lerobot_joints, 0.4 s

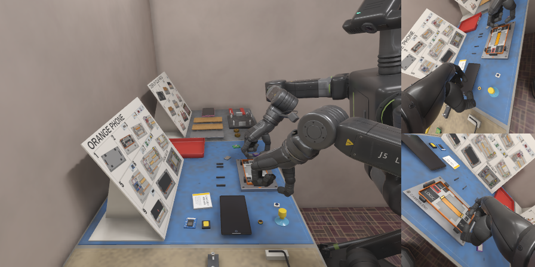R joints 90 24 -85 123 48 -84 74, 430 24 37, 0 2 -100, 91 42 1, 13, tips 17 27 106, 17 67 108, 6 43 74, -9 40 66, -21 39 60. L joints 86 97 -66 130 98 -60 0, 379 332 106, 0 0 -100, -84 55 0, 14, tips 17 -26 106, 17 -67 108, 6 -44 74, -10 -40 66, -21 -39 59. Torso joints 181. Base. Camera 399 875 470, 25 -90 -37, -97 -25 -5
{"right_j1.pos": 90.5, "right_j2.pos": 24.3, "right_j3.pos": -84.8, "right_j4.pos": 122.7, "right_j5.pos": 48.2, "right_j6.pos": -83.6, "right_j7.pos": 73.6, "right_grip.pos": 14, "right_thumb_x.pos": 17.4, "right_thumb_y.pos": 26.9, "right_thumb_z.pos": 105.8, "right_index_x.pos": 17.3, "right_index_y.pos": 66.9, "right_index_z.pos": 107.5, "right_middle_x.pos": 6.4, "right_middle_y.pos": 43.4, "right_middle_z.pos": 74.4, "right_ring_x.pos": -9.5, "right_ring_y.pos": 40.1, "right_ring_z.pos": 66.2, "right_little_x.pos": -21.1, "right_little_y.pos": 39.2, "right_little_z.pos": 59.9, "left_j1.pos": 85.6, "left_j2.pos": 97.2, "left_j3.pos": -65.8, "left_j4.pos": 130.0, "left_j5.pos": 97.8, "left_j6.pos": -59.6, "left_j7.pos": 0.3, "left_grip.pos": 15, "left_thumb_x.pos": 17.1, "left_thumb_y.pos": -26.1, "left_thumb_z.pos": 106.5, "left_index_x.pos": 17.2, "left_index_y.pos": -67.1, "left_index_z.pos": 107.9, "left_middle_x.pos": 6.5, "left_middle_y.pos": -43.8, "left_middle_z.pos": 74.2, "left_ring_x.pos": -9.7, "left_ring_y.pos": -40.2, "left_ring_z.pos": 65.9, "left_little_x.pos": -21.0, "left_little_y.pos": -39.4, "left_little_z.pos": 59.3, "t1.pos": 181.1, "forward.pos": 0.0, "left.pos": 0.0, "turn_left.pos": 0.0}

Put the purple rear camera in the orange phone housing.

{"right_j1.pos": 89.2, "right_j2.pos": 42.5, "right_j3.pos": -84.7, "right_j4.pos": 127.6, "right_j5.pos": 53.7, "right_j6.pos": -70.1, "right_j7.pos": 54.2, "right_grip.pos": 14, "right_thumb_x.pos": 17.3, "right_thumb_y.pos": 26.7, "right_thumb_z.pos": 105.8, "right_index_x.pos": 17.2, "right_index_y.pos": 67.0, "right_index_z.pos": 107.5, "right_middle_x.pos": 6.4, "right_middle_y.pos": 43.5, "right_middle_z.pos": 74.5, "right_ring_x.pos": -9.5, "right_ring_y.pos": 40.1, "right_ring_z.pos": 65.9, "right_little_x.pos": -21.0, "right_little_y.pos": 39.2, "right_little_z.pos": 60.0, "left_j1.pos": 85.5, "left_j2.pos": 97.3, "left_j3.pos": -65.9, "left_j4.pos": 129.8, "left_j5.pos": 97.8, "left_j6.pos": -59.5, "left_j7.pos": 0.1, "left_grip.pos": 15, "left_thumb_x.pos": 17.1, "left_thumb_y.pos": -25.9, "left_thumb_z.pos": 106.5, "left_index_x.pos": 17.1, "left_index_y.pos": -67.2, "left_index_z.pos": 107.8, "left_middle_x.pos": 6.5, "left_middle_y.pos": -43.2, "left_middle_z.pos": 73.9, "left_ring_x.pos": -9.7, "left_ring_y.pos": -40.3, "left_ring_z.pos": 65.2, "left_little_x.pos": -21.6, "left_little_y.pos": -39.4, "left_little_z.pos": 58.5, "t1.pos": 181.2, "forward.pos": -0.1, "left.pos": 0.1, "turn_left.pos": 0.0}
